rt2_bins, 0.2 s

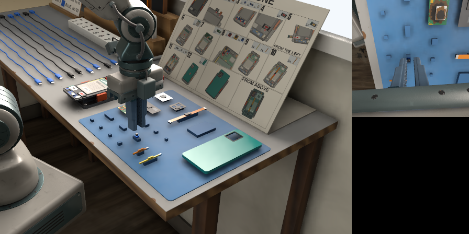R 279 -187 41, 1 0 -100, 97 -24 1, 12. Camera -329 -668 509, 73 46 -50, 55 -84 3

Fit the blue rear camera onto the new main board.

0 126 125 126 129 128 118 228
